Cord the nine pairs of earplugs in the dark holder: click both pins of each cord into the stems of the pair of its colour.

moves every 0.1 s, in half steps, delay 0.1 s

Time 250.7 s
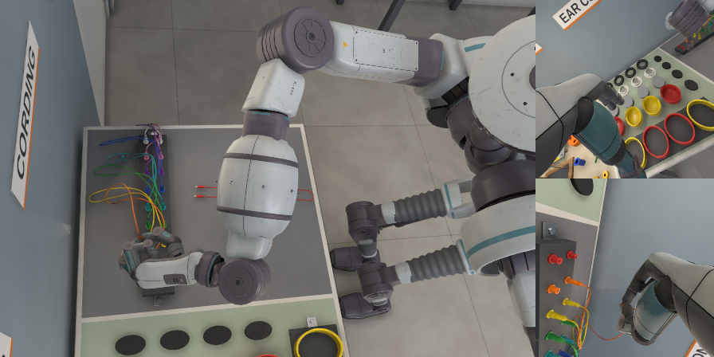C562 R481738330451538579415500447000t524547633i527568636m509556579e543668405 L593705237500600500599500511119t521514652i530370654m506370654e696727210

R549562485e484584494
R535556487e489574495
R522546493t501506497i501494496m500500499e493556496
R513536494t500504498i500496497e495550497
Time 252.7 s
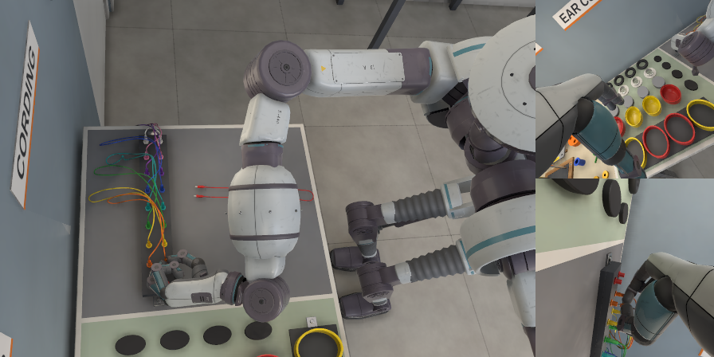C562 R490755327450541576415494448000t524548633i527568636m509556580e540687404 L593705237500600500599500511119t521514652i530370654m506370654e696727210

R500506500t505527482i506474480m499500500
R500508500
R501514498m500501498
R503520499
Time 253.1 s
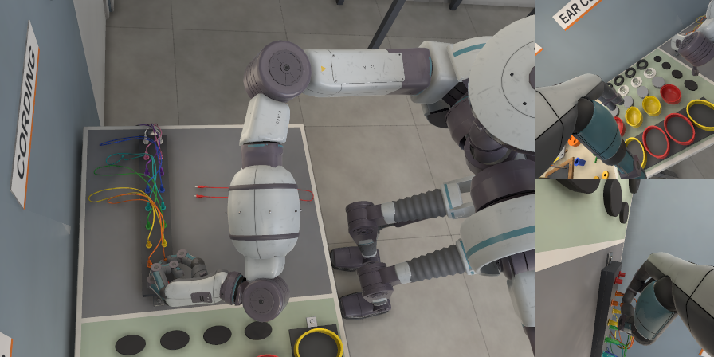C562 R490756327450541576415494448000t524548633i527568637m508556580e540688404 L593705237500600500599500511119t521514652i530370654m506370654e696727210

R504524498
R504524498
hold
hold
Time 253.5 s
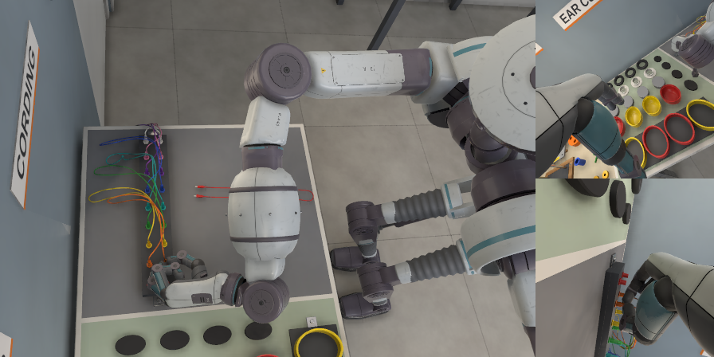C562 R491757327450541576415493448000t521550632i527568637m509556579e540689403 L593705237499600500599501511119t521514652i530370654m506370654e696727210

hold
R503510499t504514493i503485491
R503502499t501500500i500499500
R501502498t500499500i499500500
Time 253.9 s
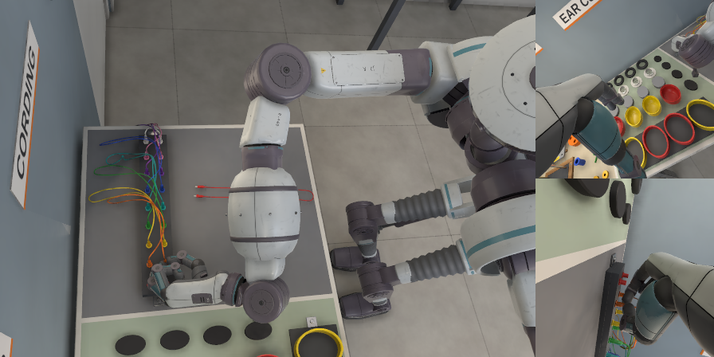C562 R491757327450541576415493448000t521550633i528569638m509556579e540688404 L593705237500600500599500511119t521514652i530370654m506370654e696727210

R500502500i498501500
R502500501t500499500i500502500
R502496501t500501500i500500499
R503484495t500497500i500503500
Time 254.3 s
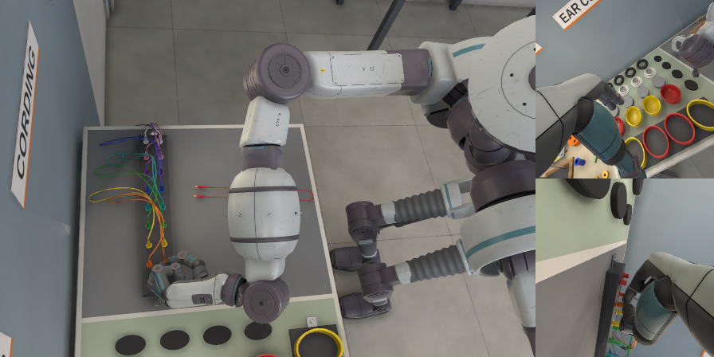C562 R491757327450541576415494448000t521548633i527570637m509556579e540688404 L593705237500600500599500511119t521514652i530370654m506370654e696727210

R507470490498502499500t500493500i499507499m500499503
R512460496491514496500t502491500i499509498m500498508
R515462510479528491500t502494500i499505498m500498509e502482501
R514476529468544486500i500501499m500499509e502470504
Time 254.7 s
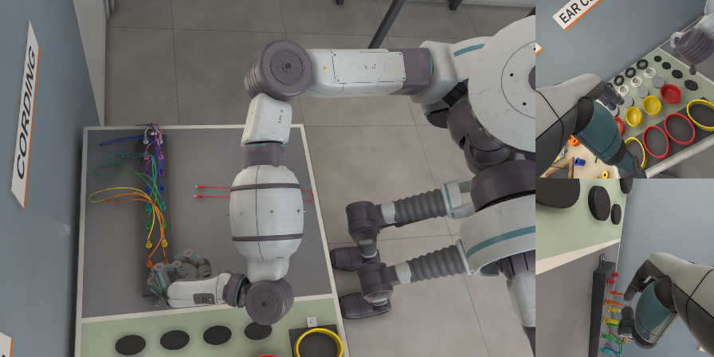C562 R494750327459548578410493457005t523541633i526578635m509554586e540685403 L593705237500600500599500511119t521514652i530370654m506370654e696727210

R514490543460554488500t501500500m499500506e503456514
R516500554452562492500i500499500m499501504e502450526
R518500560447568496500i500499500m500501503e503436538
R520500564446570502500e507428550
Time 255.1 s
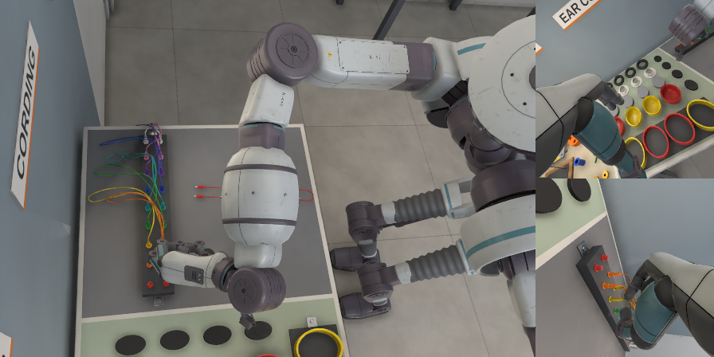C562 R498750336494574567400492500005t523541633i526577635m508554592e541674409 L592705237500600500599500511119t521514652i530370654m506370654e696727210

R521502565446570509500t501500500m500500501e505440564
R523502563447570518500e501462573
R524504564451568523500e501472580
R527506564454568529500e500488582
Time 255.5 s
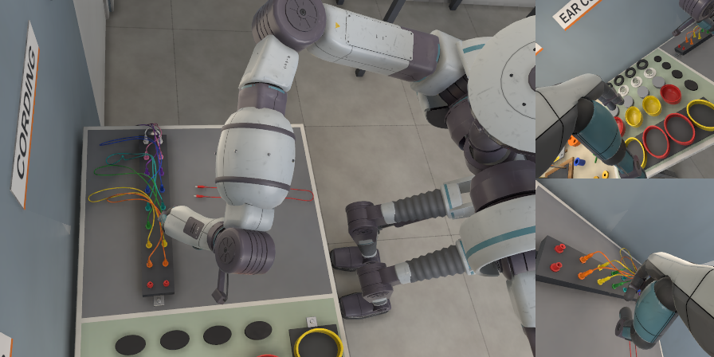C562 R504752348508594533414490550004t524541633i526576635m508554593e541664423 L592705237499600500599500511119t521514652i530370654m506370654e696727210

R530508563458568534500e504486573
R531510562464568539500e514460548
R532510560471568543500e518448524
R532512553479566546500e510470514
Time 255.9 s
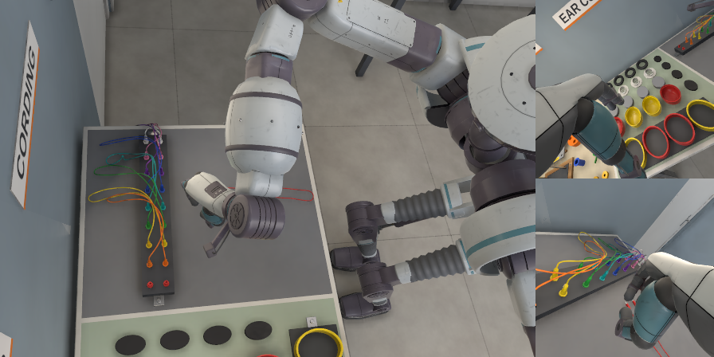C562 R509754359489599505451490586004t524541633i526576635m508554593e544658435 L592705237500600500599500511119t521514652i530370654m506370654e696727210

R530516549484560545500e501500503
R524522543490552539500e495514497
R518522534495542533500
R512524522499530523500
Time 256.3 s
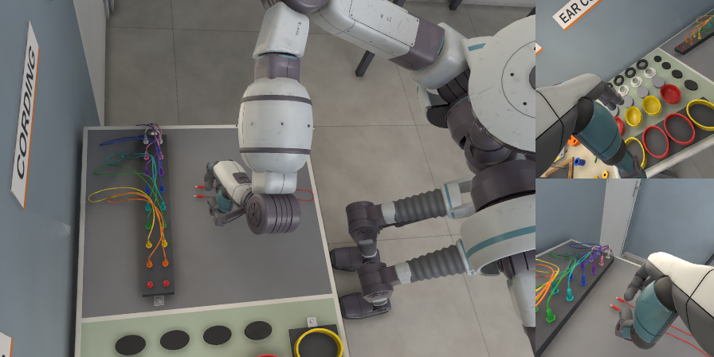C562 R514757368463593505489490599004t524541633i526576635m508554593e543659435 L592705237500600500599500511119t521514652i530370654m506370654e696727210

R508526513501518513500
R504520505501510506500
R501508503
hold
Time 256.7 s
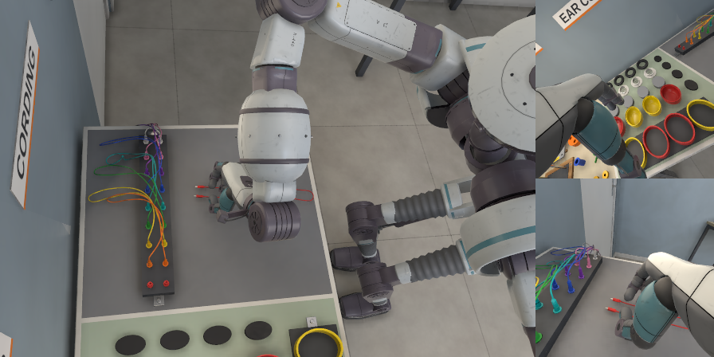C562 R514760370457590509499489599004t524541633i526576635m508554593e542662433 L592705237500600500599500511119t521514652i530370654m506370654e696727210

hold
R492502502
R481506504497500501500t500502499i500498499m500500499
R473512504496500499500t500501500i500499500m500500501
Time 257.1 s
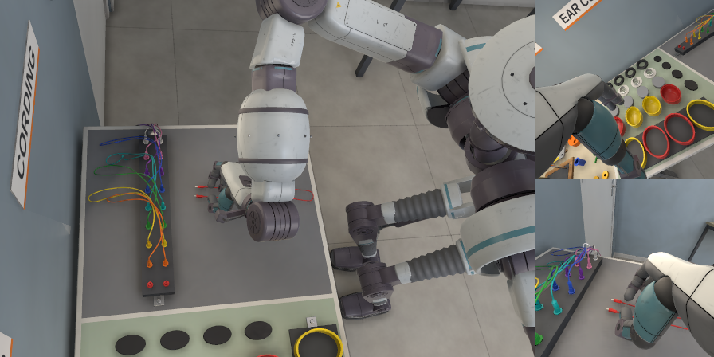C562 R513761370458590509499490599004t524541633i526576635m508554593e542662434 L593705237500600500599500511119t521514652i530370654m506370654e696727210

R472516505m501500500
R483524503497498501500t500502499i500497499m500500498
R493526503t500500501i500499500m500501500
R499524502t500501500i500499500m499500500
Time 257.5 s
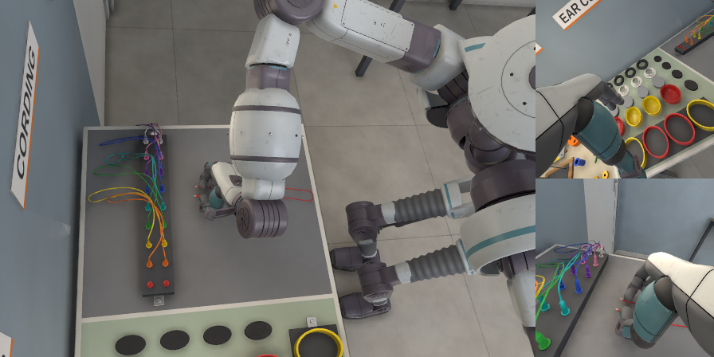C562 R509765371458590507498492600001t524542632i527574635m509554591e541665435 L592705237500600500599500511119t521514652i530370654m506370654e696727210

R498518499t500503499i500498499m500500498
R499512497t500502500i500498500m500500501
R500506500t500504501i501496501
Rt500503501i500497501m500500502
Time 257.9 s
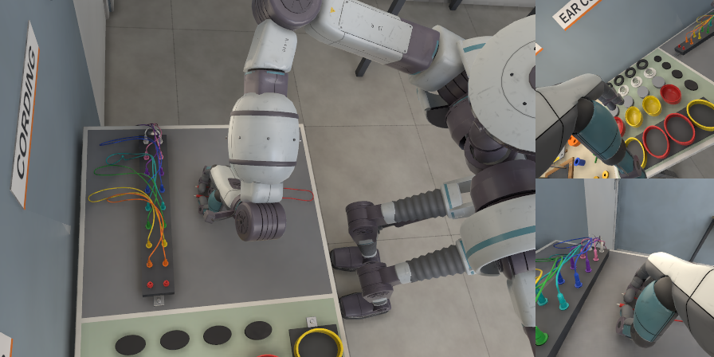C562 R509768371457590507498492600000t525545633i527572635m509554592e541667435 L592705237500600500599500511119t521514652i530370654m506370654e696727210

R500502500t499503501i500496501
Rt499504500i500495500
hold
Rt500500499i500499499
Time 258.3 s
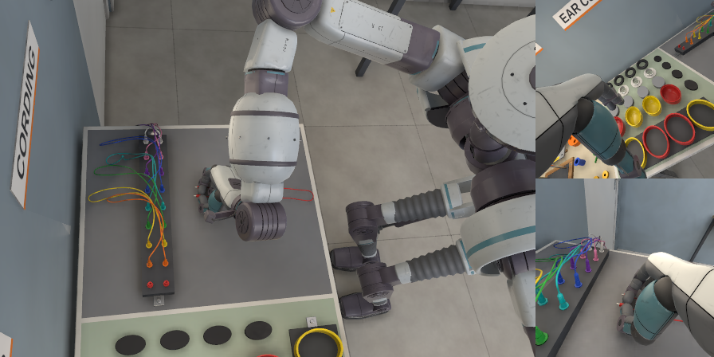C562 R509768371457590507498492600000t524548634i527568636m509554593e541667435 L593705237500600500599500511119t521514652i530370654m506370654e696727210

Rt500501499i500498498m500500499
Rt500504498i501496497m500499496
Rt500505498i501494497
R500494500t501507497m500500496
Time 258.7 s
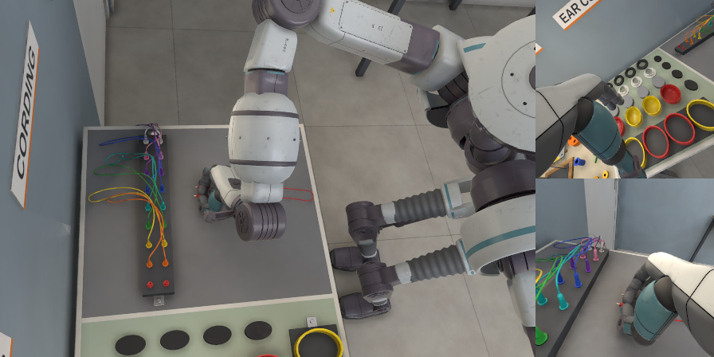C562 R509768371457590507498492600000t524547633i527568635m509554590e541667435 L593705237500600500599500511119t521514652i530370654m506370654e696727210

R500482500i502493496m500500496
R498466496501496496500m500500496
R494456491499490490500t500504498i501496498m500500496e511466509
R488448482501478481500t500503499m500500496
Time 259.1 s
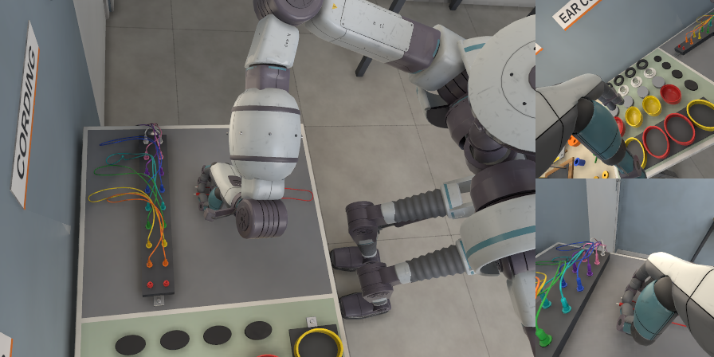C562 R508762370460592505495492600000t525548633i528568636m509554585e542663436 L592705237500600500599500511119t521514652i530370654m506370654e696727210

R481446471503466473500m500500496
R475448459506456466500m500501497
R473454451510450461500
R469464443515444457500t500504498
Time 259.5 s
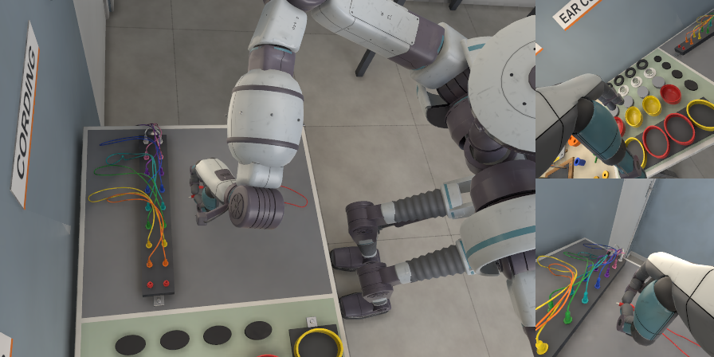C562 R504752362482598501465493593000t525547633i528568636m509555581e544656437 L593705237500600500599500511119t521514652i530370654m506370654e696727210

R466474439521438454500i500496498m500501499
R467482434527436456500t500505497i500495497m500501498
R468488433533434462500t501506497i501494497e500498421
R469496431537434467500i501493496e504498404
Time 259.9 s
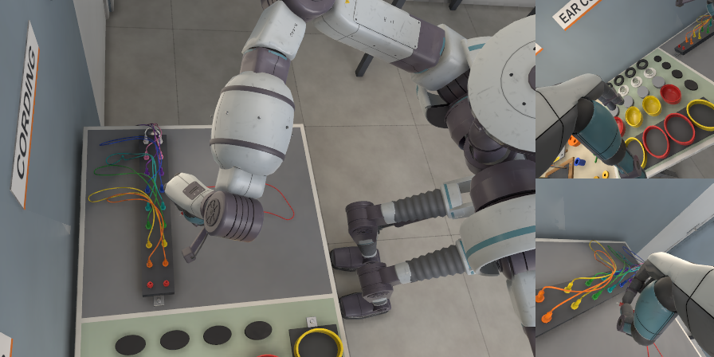C562 R499747350510598519426495567000t524547633i527568636m509556579e544656425 L592705237500600500599500511119t521514652i530370654m506370654e696727210

R470500429541434472500t501507496
R473502429544434477500e507516399
R472502431547434483500e498548417
R475504430548434489500e491574431
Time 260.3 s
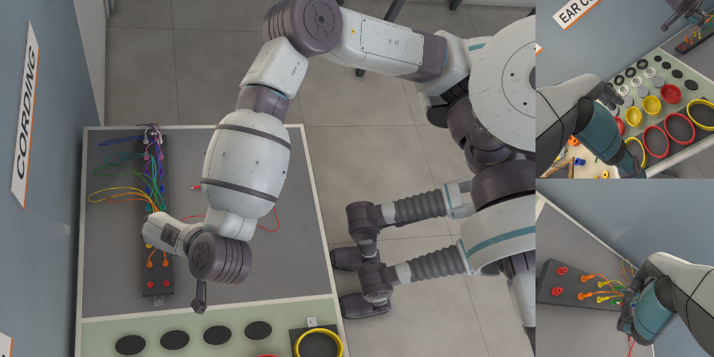C562 R493746337511584553403497524000t525548633i527568636m509556579e545660404 L593705237500600500599500511119t521514652i530370654m506370654e696727210

R478508432550436493500e489584445 Le500504500
R480506433550436500500e493574452 Le500504500
R482506437547438505500e497562464
R486506445541442511500e494562477
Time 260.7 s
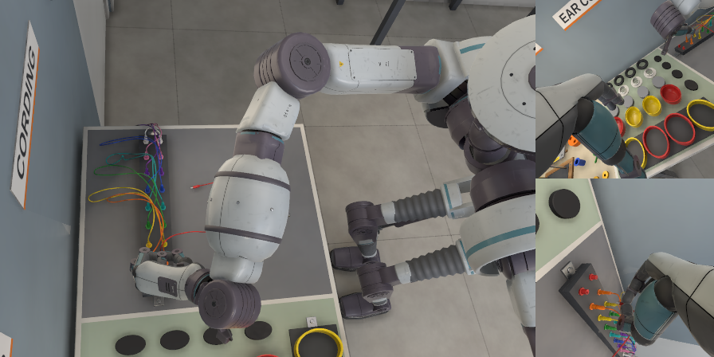C562 R487745324483560578402499479000t525548633i527568636m509556579e544675394 L592705237500600500599500511119t521514652i530370654m506370654e696728210

R488510453537450513500e493560496
R490518462530458513500e494556498
R493532471522468510500e495552497
R497536483512480508500e494552506
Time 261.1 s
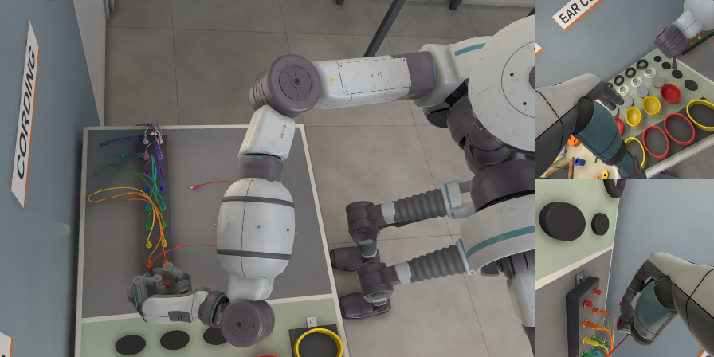C562 R483748316455540580413500451000t525548633i527568636m509556579e543686393 L592705237500600500599500511119t521514652i530370654m506370654e696728210

R500536493e494556508
R501524498t501506497e497538505
Ri501494497e499516502
R500500500t500503499i501496498m500500499
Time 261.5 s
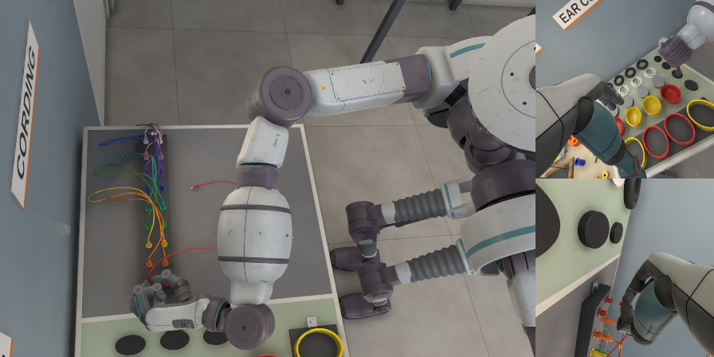C562 R483753315452538579415500448000t525548633i527568636m509556579e542694394 L592705237500600500599500511119t521514652i530370654m506370654e696728210

Rm500499500
R499502502m500500501
R498506503e498510506
R498510506501500503500e497522508
